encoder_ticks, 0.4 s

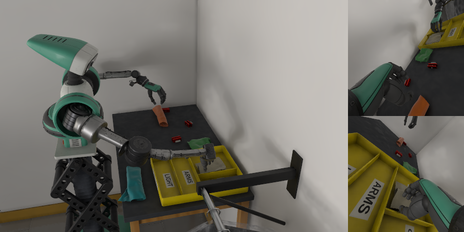R joints 65 35 -72 49 119 -62 -86, 589 -190 60, 9 14 -99, 16 98 15, 24, tips 15 27 124, 21 66 126, 4 66 125, -12 67 122, -28 69 109. L joints -27 70 26 113 96 -45 -30, 445 356 184, 21 -14 -97, -80 54 -26, 34, tips 15 -22 124, 21 -71 125, 4 -72 125, -13 -72 122, -28 -74 109. Torso joints 346. Base. Camera 190 -1494 1069, 17 87 -47, 98 -20 -3
2787,2442,1231,2604,3397,1340,1065,24,15,27,124,21,66,126,4,66,125,-12,67,122,-28,69,109,1736,2850,2348,3333,3137,1539,1707,34,15,-22,124,21,-71,125,4,-72,125,-13,-72,122,-28,-74,109,346,0,0,2048

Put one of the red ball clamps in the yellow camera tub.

2786,2444,1230,2613,3395,1344,1071,27,15,26,124,21,67,125,4,67,125,-13,68,121,-27,70,109,1736,2850,2347,3333,3137,1539,1707,35,15,-21,125,21,-71,126,4,-72,125,-13,-71,122,-28,-73,109,346,0,0,2048
